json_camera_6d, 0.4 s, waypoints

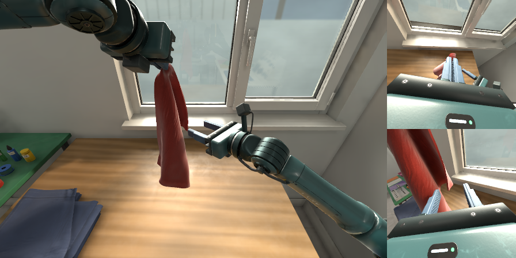R 19 -1 496, -68 -28 68, 73 -40 56, 55. L -71 -147 376, 22 -2 98, 97 14 -21, 3. Base. Head 0 34. Camera 1411, 0 -82 -57
{"right": {"position": [0.019, -0.001, 0.496], "rotation": [-0.114, -0.876, -0.469, 0.725, -0.396, 0.563], "gripper": 0.055}, "left": {"position": [-0.071, -0.147, 0.376], "rotation": [0.128, -0.990, -0.049, 0.968, 0.136, -0.211], "gripper": 0.003}, "base": [0.000, 0.000, 0.000], "head": [0.002, 0.601]}

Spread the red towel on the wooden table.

{"right": {"position": [0.006, -0.007, 0.509], "rotation": [-0.106, -0.877, -0.470, 0.726, -0.391, 0.566], "gripper": 0.058}, "left": {"position": [-0.071, -0.147, 0.376], "rotation": [0.130, -0.990, -0.050, 0.967, 0.138, -0.212], "gripper": 0.000}, "base": [0.000, 0.000, 0.000], "head": [0.002, 0.602]}
